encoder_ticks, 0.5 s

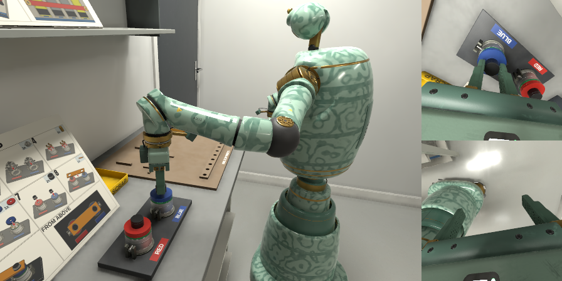R joints -8 13 5 135 123 162 98, 285 -295 768, 0 0 -100, 28 -96 0, 110. L joints 146 107 -123 88 122 -127 -112, 307 653 946, -1 0 -100, -64 77 0, 27. Torso joints 286. Base. Camera -86 1119 1331, 43 -81 -39, -88 -48 3
1962,2200,2108,3583,3449,3896,3158,110,3706,3263,644,3051,3439,605,779,27,286,0,0,2048

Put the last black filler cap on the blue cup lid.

1964,2204,2106,3584,3448,3900,3159,110,3693,3262,650,3055,3435,618,340,1,286,0,0,2048
